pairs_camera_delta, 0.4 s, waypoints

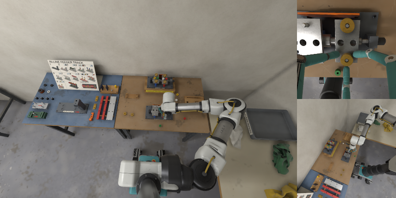R 136 131 1142, 0 45 89, 85 47 -24, 34, tips 0 -23 200, 20 11 199, -20 11 200. Base. Camera 1172, 0 -45 -89

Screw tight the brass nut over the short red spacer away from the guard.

position x=+0 y=+0 z=+0 grip=-13 thumb thumb_x=+0 thumb_y=+6 thumb_z=+0 index index_x=-4 index_y=-2 index_z=+1 middle middle_x=+5 middle_y=-3 middle_z=+0
